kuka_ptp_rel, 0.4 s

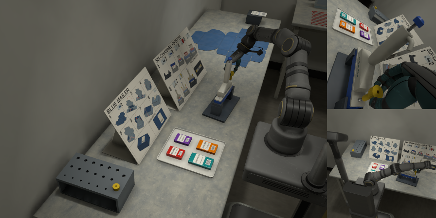R joints 81 51 33 65 11 79 -107, 362 -369 173, 0 0 -100, 68 74 0, 16, tips 12 24 104, 21 54 105, 5 52 105. Torso joints 572. Base. Camera 172 975 991, 30 -72 -63, -92 -39 2

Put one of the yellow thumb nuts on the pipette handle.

PTP_REL {A1 -0.03, A2 0.71, A3 -0.09, A4 -0.45, A5 0.04, A6 0.26, A7 -0.10}
GRIP(1.2)
